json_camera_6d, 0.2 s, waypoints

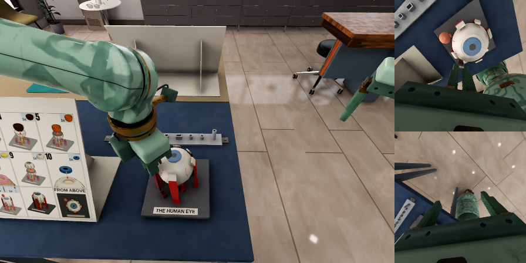R 362 -14 377, 1 67 75, 81 43 -40, 93. L -98 73 387, 0 67 74, 69 54 -49, 10. Base. Camera 489, 0 -67 -74
{"right": {"position": [0.362, -0.014, 0.377], "rotation": [0.587, -0.606, 0.537, 0.810, 0.434, -0.395], "gripper": 0.093}, "left": {"position": [-0.098, 0.073, 0.387], "rotation": [0.727, -0.506, 0.465, 0.687, 0.539, -0.488], "gripper": 0.010}, "base": [0.000, 0.000, 0.000]}

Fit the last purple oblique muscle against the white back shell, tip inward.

{"right": {"position": [0.362, -0.014, 0.377], "rotation": [0.587, -0.606, 0.537, 0.810, 0.434, -0.395], "gripper": 0.093}, "left": {"position": [-0.093, 0.076, 0.385], "rotation": [0.727, -0.506, 0.464, 0.686, 0.539, -0.488], "gripper": 0.007}, "base": [0.000, 0.000, 0.000]}
